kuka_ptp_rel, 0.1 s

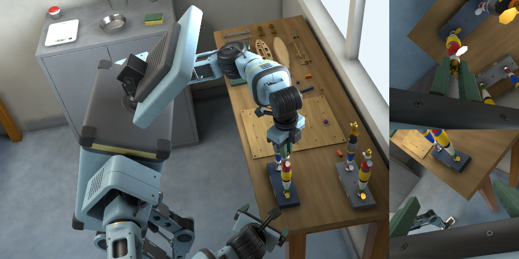R joints 67 87 -40 123 126 -54 -27, 419 -277 1071, 27 75 -60, 83 -50 -26, 110. L joints 125 -2 -86 68 100 -99 -158, 503 -61 1099, 0 1 -100, 76 65 1, 14. Torso joints 445. Base. Camera 392 -972 2126, -12 71 -70, 99 1 -15

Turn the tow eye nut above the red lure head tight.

L: PTP_REL {A1 -0.02, A2 -0.02, A3 0.02, A4 -0.06, A5 0.03, A6 -0.04, A7 -0.14}
L: GRIP(25.1)
